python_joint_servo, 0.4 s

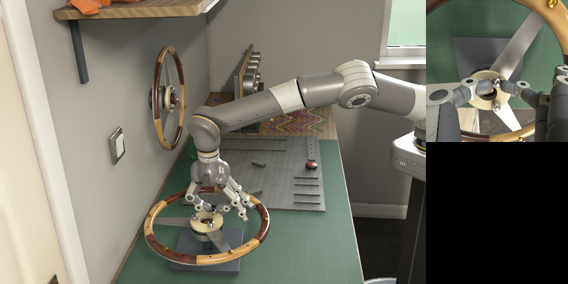R joints 5 61 -42 60 14 86 157, 702 -291 131, -2 2 -100, -70 71 3, 12, tips 0 -19 158, 30 108 170, 0 15 161, -30 95 176. Torso joints 811. Base. Camera 1310 634 879, -50 -75 -43, -81 58 -6
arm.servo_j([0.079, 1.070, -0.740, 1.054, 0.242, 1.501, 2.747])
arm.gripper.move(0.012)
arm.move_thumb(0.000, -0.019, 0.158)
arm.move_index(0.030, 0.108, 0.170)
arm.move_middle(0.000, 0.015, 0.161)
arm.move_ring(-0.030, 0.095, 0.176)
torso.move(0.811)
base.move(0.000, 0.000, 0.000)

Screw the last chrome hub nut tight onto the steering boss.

arm.servo_j([0.115, 1.044, -0.649, 1.052, 0.159, 1.470, 2.387])
arm.gripper.move(0.021)
arm.move_thumb(0.000, -0.023, 0.158)
arm.move_index(0.030, 0.111, 0.168)
arm.move_middle(0.000, 0.021, 0.161)
arm.move_ring(-0.030, 0.100, 0.173)
